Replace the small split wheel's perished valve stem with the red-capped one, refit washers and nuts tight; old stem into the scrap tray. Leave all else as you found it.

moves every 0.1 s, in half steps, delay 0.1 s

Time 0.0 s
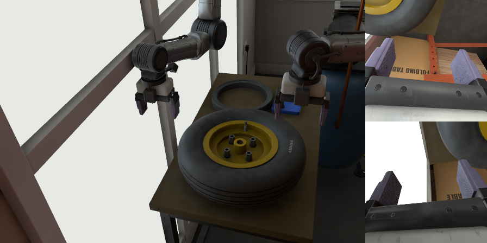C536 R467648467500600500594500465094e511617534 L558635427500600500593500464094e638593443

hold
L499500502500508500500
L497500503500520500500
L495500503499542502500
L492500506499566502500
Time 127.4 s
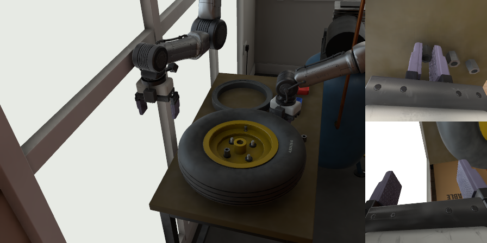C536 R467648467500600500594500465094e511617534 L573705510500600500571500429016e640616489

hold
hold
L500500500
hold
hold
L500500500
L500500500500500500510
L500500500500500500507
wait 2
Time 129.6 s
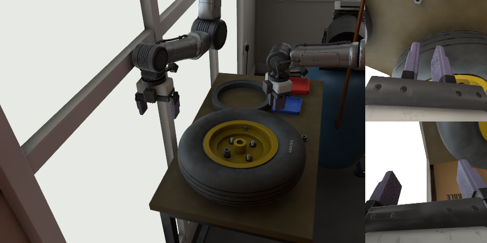C536 R467648467500600500594500465094e511617534 L561674499500600500512500401023e636610468

L431498436500614500500
L430500437500614500500
L430500437500614500500
L430498437500612500500
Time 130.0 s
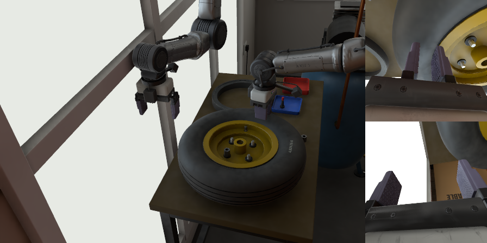C536 R467648467500600500594500465094e511617534 L547674486500600500436500423023e617600452

L430498437500612500500
L430498437500612500500e416440473
L431500439500612500500e419444484
L433500437500610500500
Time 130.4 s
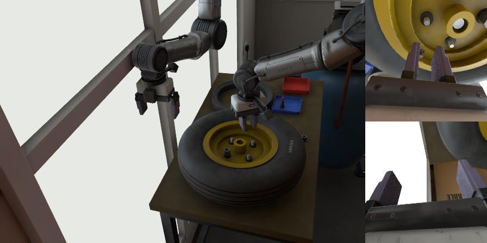C536 R467648467500600500594500465094e511617534 L532674473500600500400500491023e599588444

L434500441500606500500
L440500447500598500500
L450502454500586500500
L463504466500564500500
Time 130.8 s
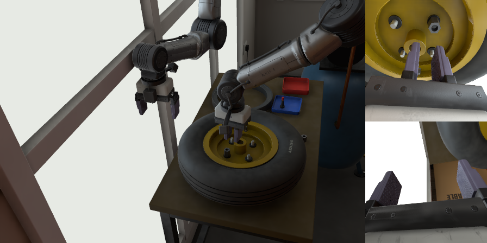C536 R466648467500600500594500465094e511617534 L519674461500600500420500559023e585580445

L476504479502540501500
L489502491502518501500
L497500497499506502500
hold
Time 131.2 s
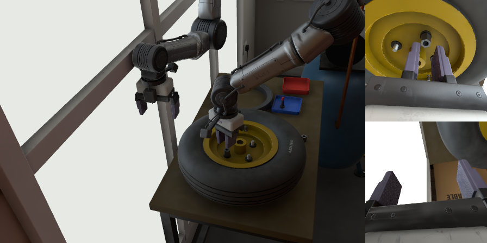C536 R467648467500600500594500465094e511617534 L515674457500600501437500578023e580579448

hold
L501508498
L500516497
L498526499
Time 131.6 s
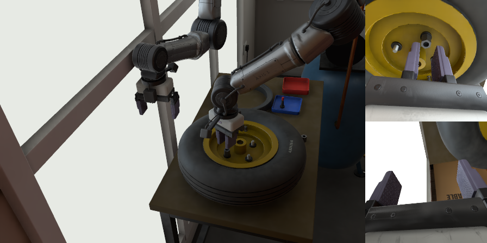C536 R467648467500600500594500465094e511617534 L515675457500600500437500578023e580580449

L498532499e497528531
L502534501e498530533
L503528503
L500518503
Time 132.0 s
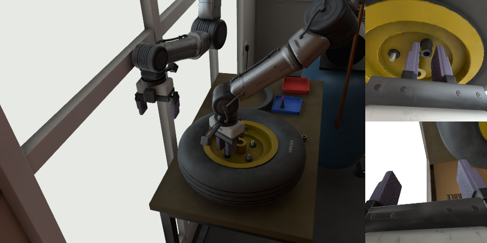C536 R467648467500600500594500465094e511617534 L515682457500600500437500578023e579584454

L500510500500500500477
L503506500
hold
hold
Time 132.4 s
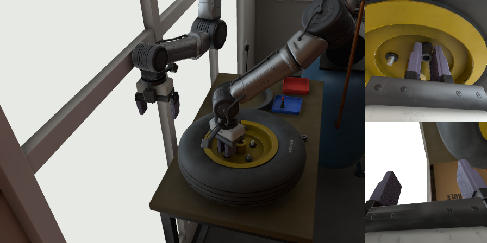C536 R467648467500600500594500465094e511617534 L515684457500600500437500578017e579586457

hold
hold
L500500500500492500500
L500500500500450500500
L500500500500404500500
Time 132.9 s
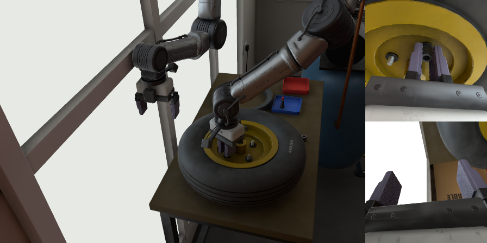C536 R466648467500600500594500465094e511617534 L515684457500600500436500577016e579586457

L500500500500380500500
L500500500500374500500e506508505
L500500500501372498500
L501500498501374498500
